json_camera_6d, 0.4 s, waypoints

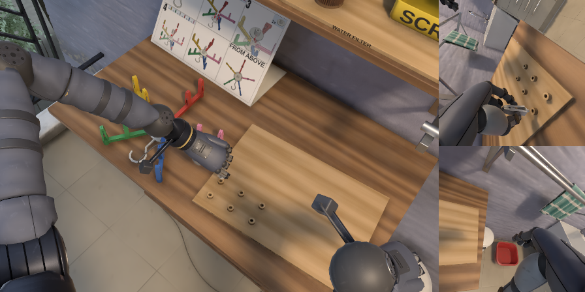R 249 214 682, -4 56 83, 91 -31 26, 96, tips 15 -12 123, 21 106 124, 4 106 125, -13 107 122, -28 104 102. L -2 52 1030, 27 24 93, -82 -46 35, 0, tips 21 -45 123, 22 -72 127, 6 -35 72, -10 -40 66, -21 -39 60. Camera 957, 4 -56 -83
{"right": {"position": [0.249, 0.214, 0.682], "rotation": [-0.402, -0.770, 0.495, 0.915, -0.313, 0.256], "gripper": 0.096, "thumb": [0.015, -0.012, 0.123], "index": [0.021, 0.106, 0.124], "middle": [0.004, 0.106, 0.125], "ring": [-0.013, 0.107, 0.122], "little": [-0.028, 0.104, 0.102]}, "left": {"position": [-0.002, 0.052, 1.030], "rotation": [-0.510, 0.857, -0.069, -0.816, -0.457, 0.354], "gripper": 0.000, "thumb": [0.021, -0.045, 0.123], "index": [0.022, -0.072, 0.127], "middle": [0.006, -0.035, 0.072], "ring": [-0.010, -0.040, 0.066], "little": [-0.021, -0.039, 0.060]}}

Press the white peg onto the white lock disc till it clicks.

{"right": {"position": [0.249, 0.215, 0.682], "rotation": [-0.402, -0.770, 0.495, 0.915, -0.313, 0.256], "gripper": 0.096, "thumb": [0.015, -0.012, 0.123], "index": [0.021, 0.106, 0.124], "middle": [0.004, 0.106, 0.125], "ring": [-0.013, 0.107, 0.122], "little": [-0.028, 0.104, 0.102]}, "left": {"position": [0.000, 0.022, 0.985], "rotation": [-0.512, 0.856, -0.070, -0.816, -0.459, 0.353], "gripper": 0.000, "thumb": [0.022, -0.050, 0.121], "index": [0.022, -0.067, 0.126], "middle": [0.006, -0.035, 0.072], "ring": [-0.010, -0.039, 0.066], "little": [-0.021, -0.039, 0.060]}}
